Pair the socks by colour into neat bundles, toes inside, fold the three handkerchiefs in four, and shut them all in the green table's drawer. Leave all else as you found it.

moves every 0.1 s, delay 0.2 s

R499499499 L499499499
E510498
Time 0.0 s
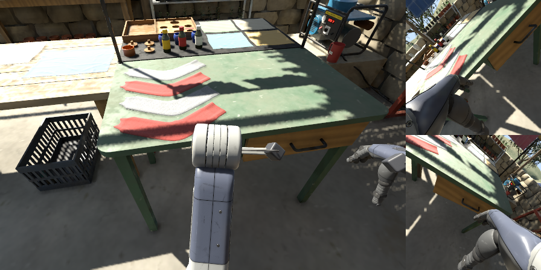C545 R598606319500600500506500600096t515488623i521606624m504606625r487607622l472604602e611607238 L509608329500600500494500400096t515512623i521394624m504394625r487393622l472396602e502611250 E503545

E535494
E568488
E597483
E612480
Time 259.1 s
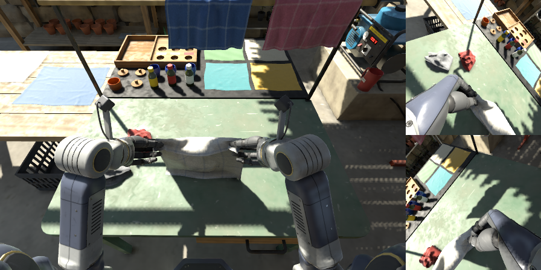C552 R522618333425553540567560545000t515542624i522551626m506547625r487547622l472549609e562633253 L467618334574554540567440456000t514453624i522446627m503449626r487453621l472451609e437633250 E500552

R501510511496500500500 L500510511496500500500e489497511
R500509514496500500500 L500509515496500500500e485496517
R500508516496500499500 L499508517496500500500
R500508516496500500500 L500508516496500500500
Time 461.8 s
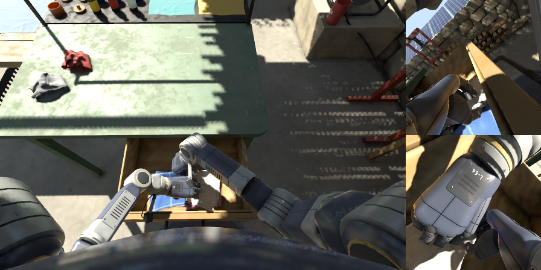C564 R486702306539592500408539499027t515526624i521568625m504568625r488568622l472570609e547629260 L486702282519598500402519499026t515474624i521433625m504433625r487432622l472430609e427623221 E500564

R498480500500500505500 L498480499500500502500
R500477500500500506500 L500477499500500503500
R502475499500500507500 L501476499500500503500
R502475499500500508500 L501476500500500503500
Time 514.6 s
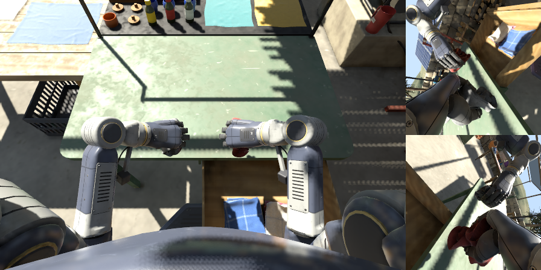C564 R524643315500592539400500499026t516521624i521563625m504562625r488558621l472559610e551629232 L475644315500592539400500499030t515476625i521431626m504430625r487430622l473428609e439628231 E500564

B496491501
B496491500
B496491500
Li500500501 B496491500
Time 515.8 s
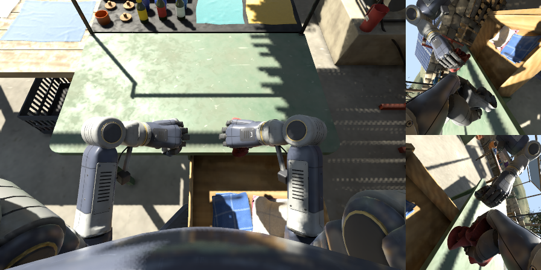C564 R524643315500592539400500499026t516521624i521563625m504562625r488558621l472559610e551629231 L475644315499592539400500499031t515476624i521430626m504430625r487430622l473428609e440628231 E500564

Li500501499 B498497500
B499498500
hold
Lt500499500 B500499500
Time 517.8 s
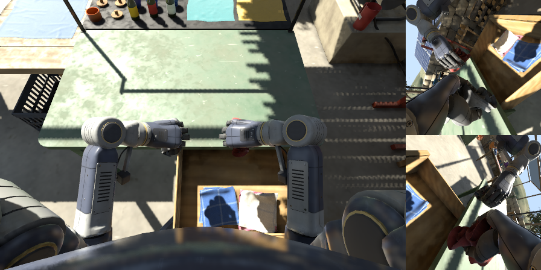C564 R524643315500592539400500499026t516521624i521563625m504562625r488558621l472559610e551629231 L475644315500592539400500499031t515477625i521431625m504430625r487430622l473428609e440628231 E500564

B497493500
B497494500
B498495500
Lt500499499 B499497500
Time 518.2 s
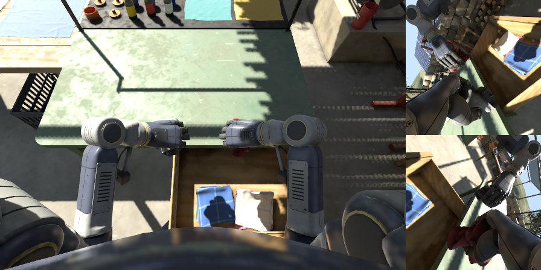C564 R524643315500592539400500499026t516521624i521563625m504562625r488558621l472559610e551629231 L475644315499592539400500499031t515476625i521431625m504430625r487430622l473428609e440628231 E500564

B499498500
hold
Li499500501
B499499500
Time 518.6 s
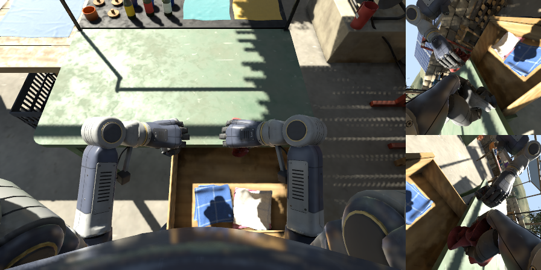C564 R524643315500592539400500499026t516521624i521563625m504562625r488558621l472559610e551629231 L475644315499592539400500499031t515476624i521431625m504430625r487430622l473428609e440628231 E500564

B499497500
Li500501500 B498496500
Lt500499500 B498495500
Lt499499501 B497494500
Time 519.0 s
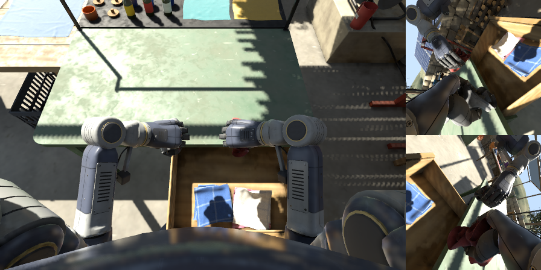C564 R524643315500592539400500499026t516521624i521563625m504562625r488558621l472559610e552629231 L475644315500592539400500499031t515476624i520430626m504430625r487430622l473428609e440628231 E500564

Li501501499 B497493500
B497492500
Lt500499500 B496492500
B496491500
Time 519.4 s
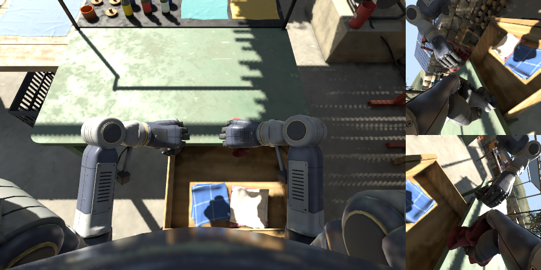C564 R524643315500592539400500499026t516521624i521563625m504562625r488558621l472559610e552629231 L475644315500592539400500499031t514476625i521431625m504430625r487430622l473428609e440628231 E500564

B496491500
B496491501
Li499500500 B496491500
B496490500
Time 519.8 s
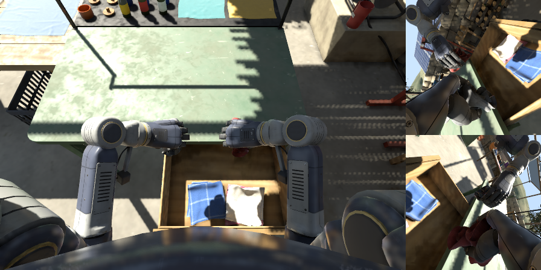C564 R524643315500592539400500499026t516521624i521563625m504562625r488558621l472559610e551629231 L475644315499592539400500499030t515476625i522431625m504430625r487430622l473428609e440628231 E500564

B496491500
Lt500500499 B496492500
B496492500
Lt501500499 B496493500
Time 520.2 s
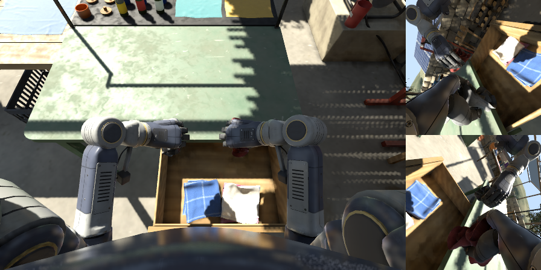C564 R524643315500592539400500499026t516521624i521563625m504562625r488558621l472559610e551629231 L475644315499592539400500499030t515476625i521430625m504430625r487430622l473428609e440628231 E500564

B497494500
B498495500
B498495500
hold
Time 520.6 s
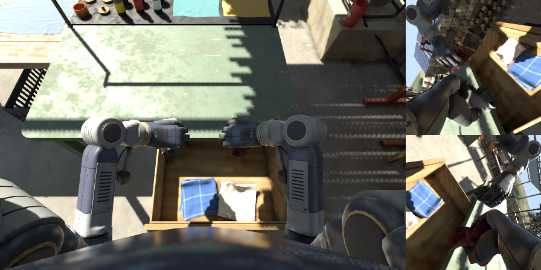C564 R524643315500592539400500499026t516521624i521563625m504562625r488558621l472559610e551629232 L475644315499592539400500499031t516476624i521430625m504430625r487430622l473428609e440628231 E500564

B499498500
Lt499499501i501501501
hold
B500499500
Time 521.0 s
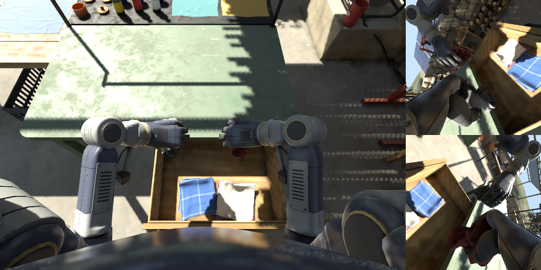C564 R524643315500592539400500499026t516521624i521563625m504562625r488558621l472559610e551629231 L475644315499592539400500499031t516476624i521430625m504430625r487430622l473428609e440628231 E500564

B499497500
Li500500499 B498495500
B497494500
Li499500499 B497494500
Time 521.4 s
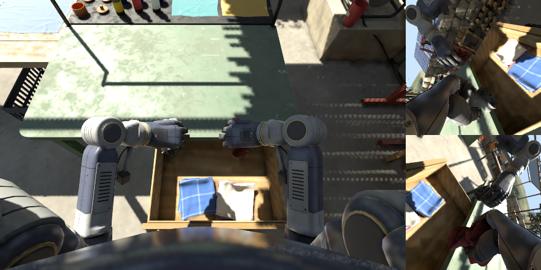C564 R524643315500592539400500499026t516521624i521563625m504562625r488558621l472559610e552629231 L475644315500592539400500499031t515476625i522431626m504430625r487430622l473428609e440628231 E500564

Lt500499499 B497493500
B497492500
B496492500
B496491500
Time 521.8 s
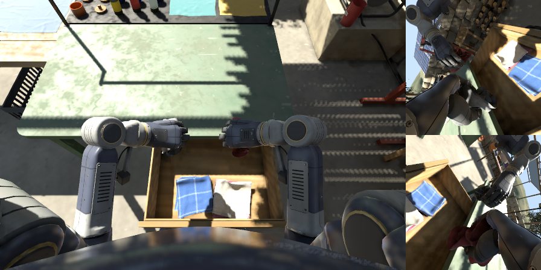C564 R524643315500592539400500499026t516521624i521563625m504562625r488558621l472559610e551629232 L475644315500592539400500499031t515476624i521430625m504430625r487430622l473428609e439628231 E500564

B496491500
B496491500
B495491500
B496491500
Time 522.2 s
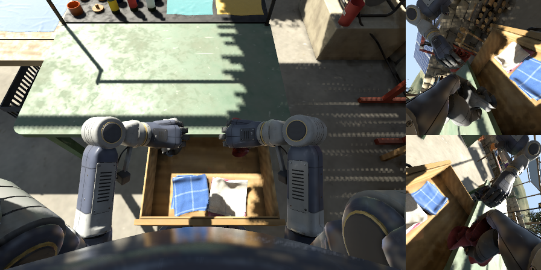C564 R524643315500592539400500499026t516521624i521563625m504562625r488558621l472559610e551629231 L475644315499592539400500499030t515476624i521430625m504430625r487430622l473428609e440628231 E500564

B496491500
B496492500
Lt499500500 B497493500
B497493500
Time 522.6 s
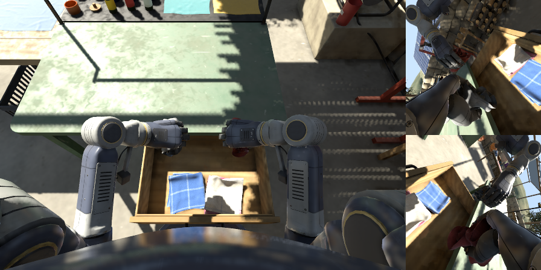C564 R524643315500592539400500499026t516521624i521563625m504562625r488558621l472559610e551629231 L475644315499592539400500499030t515476624i521430625m504430625r487430622l473428609e440628231 E500564

Li501500501 B497494500
Lt500500501 B498495500
B499497500
B499498500
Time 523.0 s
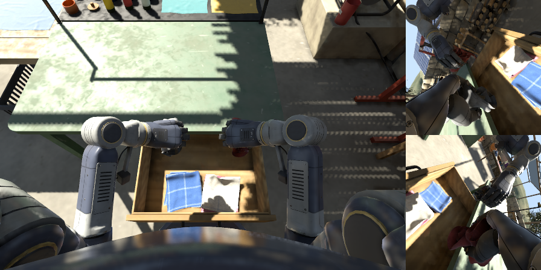C564 R524643315500592539400500499026t516521624i521563625m504562625r488558621l472559610e551629231 L475644315499592539400500499031t515476624i521430626m504430625r487430622l473428609e440628231 E500564

Lt500499500i499501499
hold
B499499500
Lt500499499
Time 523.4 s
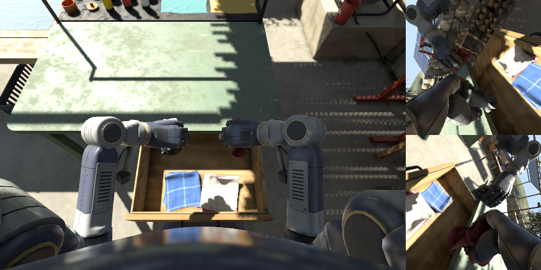C564 R524643315500592539400500499026t516521624i521563625m504562625r488558621l472559610e551629231 L475644315499592539400500499031t515476625i521431625m504430625r487430622l473428609e440628231 E500564

hold
Lt500499499
hold
hold
